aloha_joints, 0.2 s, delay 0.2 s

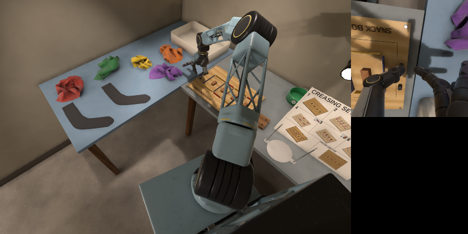R joints 45 67 32 70 -37 51 -25, 807 -388 57, 5 1 -100, 95 32 5, 21, tips 0 -23 175, 30 124 158, 0 21 178, -30 121 160. Torso joints 583. Base. Head -25 56. Camera 3 174 922, 50 -24 -83, -42 -91 0
[0.789, 1.176, 0.564, 1.219, -0.650, 0.882, -0.441, 0.14, 0.000, -0.023, 0.175, 0.030, 0.124, 0.158, 0.000, 0.021, 0.178, -0.030, 0.121, 0.160, 0.583, 0.000, 0.000, 0.000, -0.437, 0.983]

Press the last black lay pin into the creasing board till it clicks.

[0.796, 1.169, 0.567, 1.230, -0.647, 0.871, -0.446, 0.17, 0.000, -0.028, 0.178, 0.030, 0.125, 0.158, 0.000, 0.022, 0.178, -0.030, 0.125, 0.156, 0.583, 0.000, 0.000, 0.000, -0.437, 0.983]
